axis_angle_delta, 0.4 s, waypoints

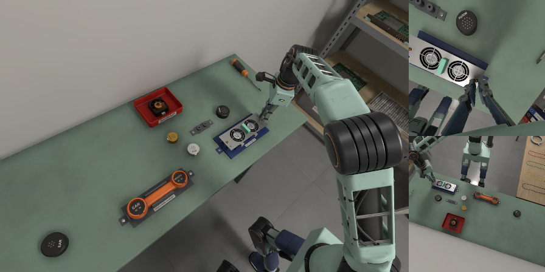R 486 -276 56, 0 0 -100, 57 -82 0, 9. Base. Camera 366 335 722, 27 -47 -84, -71 -68 15

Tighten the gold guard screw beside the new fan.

position: 0.0 0.5 0.0; rotation: 0.00 0.01 -1.00 53.6; gripper: 0.0
